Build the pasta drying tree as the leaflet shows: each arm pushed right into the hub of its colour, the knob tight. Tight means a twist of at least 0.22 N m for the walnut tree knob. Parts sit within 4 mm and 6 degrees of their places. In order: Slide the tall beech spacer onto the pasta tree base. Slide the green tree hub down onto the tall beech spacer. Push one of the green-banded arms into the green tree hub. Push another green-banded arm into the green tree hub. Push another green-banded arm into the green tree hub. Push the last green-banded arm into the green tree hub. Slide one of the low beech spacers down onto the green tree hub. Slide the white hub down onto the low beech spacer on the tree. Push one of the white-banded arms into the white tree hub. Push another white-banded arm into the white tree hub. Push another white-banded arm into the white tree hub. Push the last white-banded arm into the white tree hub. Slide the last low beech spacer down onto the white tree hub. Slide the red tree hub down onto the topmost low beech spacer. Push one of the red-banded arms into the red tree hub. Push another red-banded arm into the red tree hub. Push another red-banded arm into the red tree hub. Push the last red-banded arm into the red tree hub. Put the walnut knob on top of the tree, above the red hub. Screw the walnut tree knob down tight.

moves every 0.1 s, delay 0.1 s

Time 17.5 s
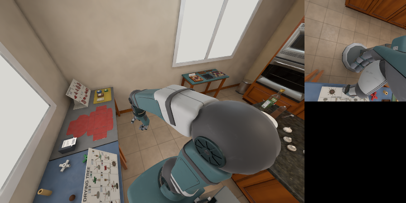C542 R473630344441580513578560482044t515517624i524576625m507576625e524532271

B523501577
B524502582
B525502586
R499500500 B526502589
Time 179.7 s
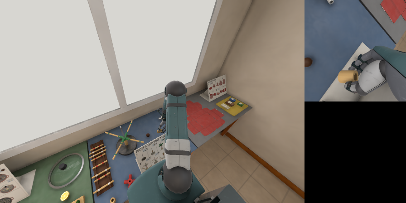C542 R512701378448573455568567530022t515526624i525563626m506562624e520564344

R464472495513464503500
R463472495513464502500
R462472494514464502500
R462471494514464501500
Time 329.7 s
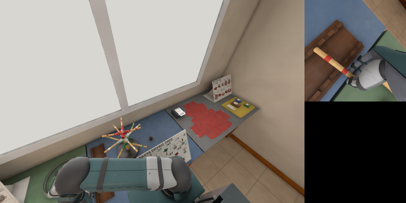C542 R391727277469579553536561429007t515536624i524558625m506559625e439591272

R514481509499536499500
R515480510499540499500
R515480511499542498500
R514480511499541498500
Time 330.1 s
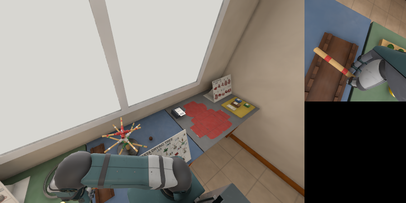C542 R398719281500580560495560420007t515536624i524558625m506558625e442584275

R514480512500541498500
R515480512500541499500
R515481512500541499500
R515481512500541499500
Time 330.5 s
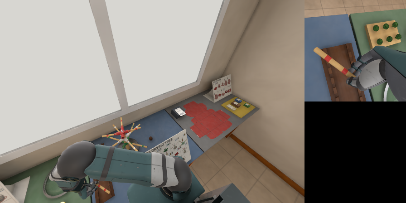C542 R405712285531580551458560432007t515536624i524558625m506558625e445578279

R515481513500542498500
R515481513500542498500
R516481514500541499500
R517481514500541499500
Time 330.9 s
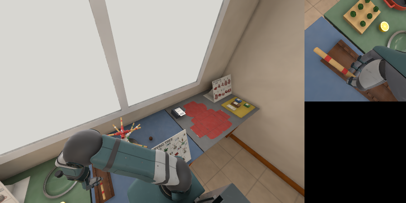C542 R412704289556579525428561467007t515536624i524558625m506558625e449570284

R517481513500541498500
R517482513500541498500
R518482513501541498500
R518482513501541499500
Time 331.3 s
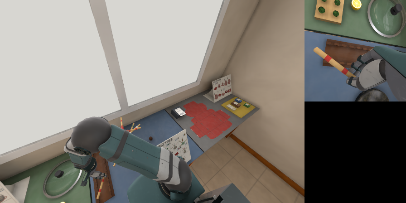C542 R420696294561578485424562519007t515536624i524558625m506558625e458561291

R519481513501541499500
R520481513501541498500
R520481512501541498500
R520481511501541498500
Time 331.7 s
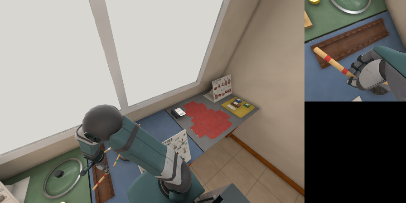C542 R427688298543578454449563559007t515536624i524558625m506558625e468552294

R520481511501541498500
R521481511501541498500
R522481510501541498500
R522481509501540497500
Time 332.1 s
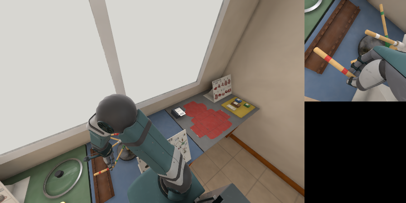C542 R435680302512578439492562578007t515536624i524558625m506558625e479545295

R521481508501540497500
R521481508502541498500
R521480508502541498500
R521480508502541497500
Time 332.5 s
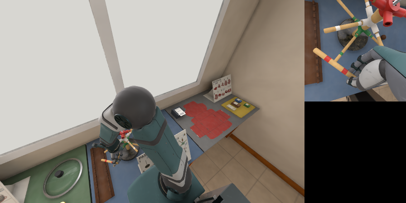C542 R443672306479580443539560570007t515536624i524558625m506558625e492538292

R521480507502541497500
R520480507502540497500t502510497
R519481506502538497500
R516484507502534497500
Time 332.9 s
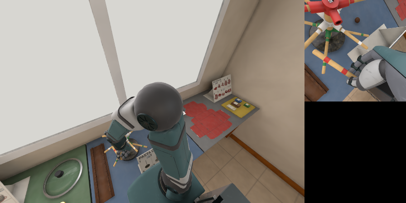C542 R449665310457582462570557543007t515536624i524558625m506558625e501535288

R508493510501524498500
R501502512500513499500
R498505509500505499500
hold
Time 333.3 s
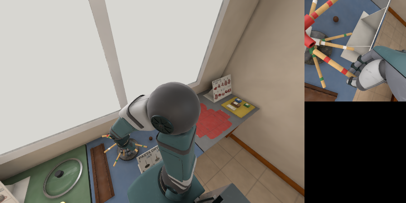C542 R453662315448584482583554515007t516536624i524558625m506558625e505534287

hold
hold
hold
hold
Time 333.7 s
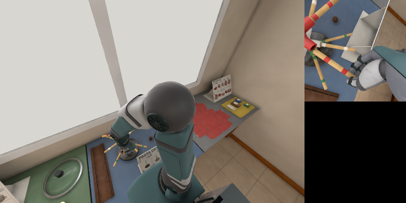C542 R453662315449584482583554515007t516536624i524558625m506558625e505534287

R501497501500501500500
R503494502
R503495502500501500500
hold
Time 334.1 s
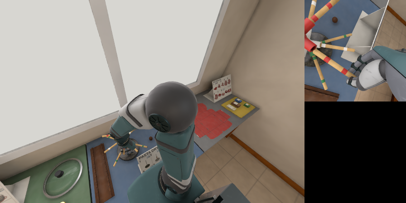C542 R454660316448584482583554514007t516536624i524558625m506558625e507534286

hold
hold
hold
R500501500
R499501500
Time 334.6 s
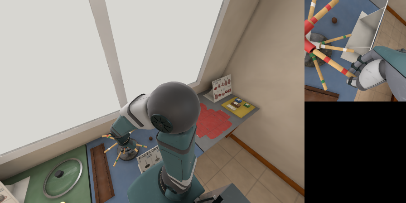C542 R454660316448584482583554514007t516536624i524558625m506558625e506534286

R499501501
R499500502t502510497m500495497
R499500503500501500500
R498500504
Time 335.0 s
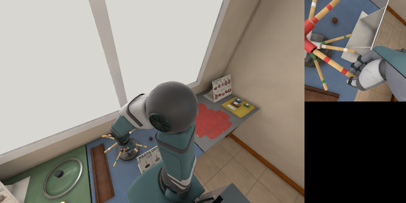C542 R453661317448584483583554514007t516536624i524558625m507558624e506534287

R498501503
hold
R499500502
hold
hold
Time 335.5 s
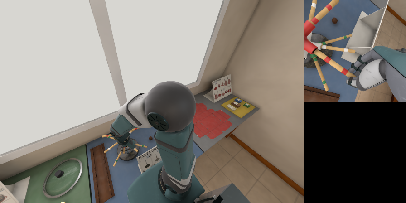C542 R453661317448584483583554513007t515536624i524558625m507557624e505534287

R499500500
R500499498
R500498499
R500496500
R500497500
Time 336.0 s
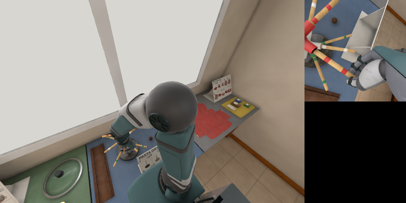C542 R453660317448584483583554513007t516536624i524558625m507557624e506534286

hold
hold
hold
R501499499500499500500
R502499498
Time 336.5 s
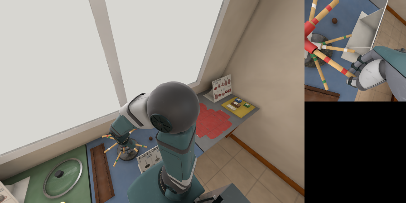C542 R453660317448584483583554513007t516536624i524558625m507557624e506534286

R501499499
R500499500
R500499501t502511496m499497499
hold
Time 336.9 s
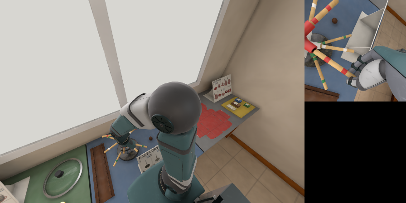C542 R453659316448584482583554514007t516536624i524558625m507557624e507533286

hold
hold
R500501500
R500502500
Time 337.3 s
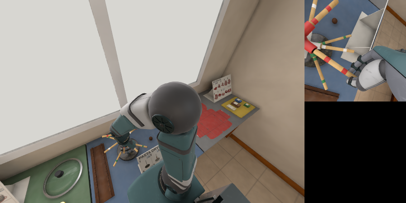C542 R454659316448584482583554514007t516536624i524558625m506558624e507533286

hold
R500500501500501500500
R499500503
R498501504500501500500
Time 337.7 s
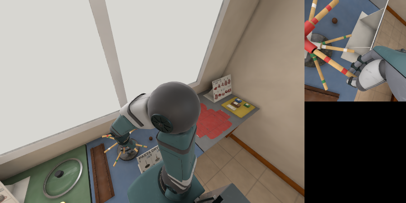C542 R453660317448584483583554513007t516536624i524558625m506558624e506534286

R498501503
hold
hold
hold
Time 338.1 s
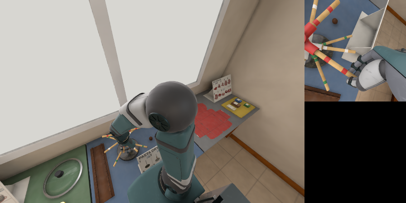C542 R453660318448584483583554513007t516536624i524558625m506558624e506534287

hold
R499502502502501503500
R498504504503501505500
R497505507503501504500
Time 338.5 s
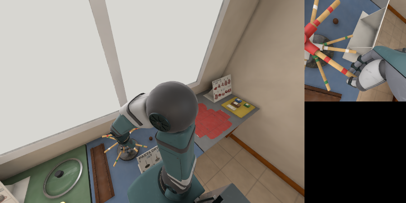C542 R452661319445582486581557513007t516536624i524558625m506558624e506534287

R497504509502502503500
R496504510
R497503508501502501500t501508498i499495499m500497499
R498502505t500503500i499498500m500499500
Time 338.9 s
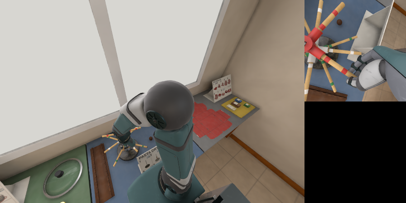C542 R451662322443581488580558513007t516536624i524558625m506558625e505534288

R499500502501501501500t500499500i500501500m500501500
Rt501497500i500503500m500503500
Rt501497499i500504499m500504499
Rm500503500
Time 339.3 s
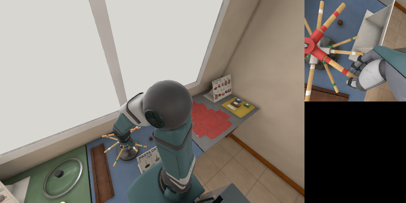C542 R451662323442581489580559512013t516533624i524561625m506561625e504534289

Rt500498500i500502500
R500500500t500498500
Rt499498500m500501500
hold
hold
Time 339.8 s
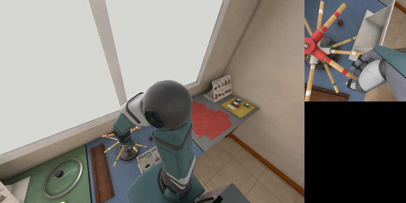C542 R451662323442581489580559512018t515531624i524563625m506563625e504534289

hold
hold
R503499489500497500500
R506497479500494500500t500493500i500507500m500507500
R509495480500493500500t500487500i500514500m500514500
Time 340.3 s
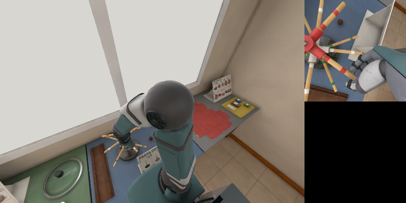C542 R452662318442581487579559516021t515529624i524565625m506565625e506534286

R510493491499492499500i500512500
R514492510499488499500
R520494526499483500500
R525504535499479501500
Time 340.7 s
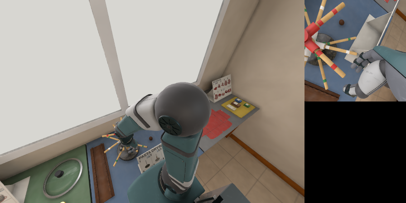C542 R458659321446581477576559528044t515518624i524577625m506577625e511533285

R526517539501477502500
R525531540504475503500
R525540540507474504500
R526545538510474504500
